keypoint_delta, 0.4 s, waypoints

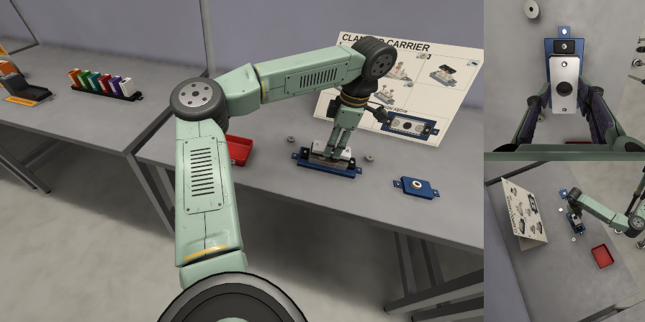R 265 420 450, 0 100 0, -32 0 -95, 45. Camera 497, 0 73 68, 100 0 0

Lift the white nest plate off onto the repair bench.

R501475505495500491501500509
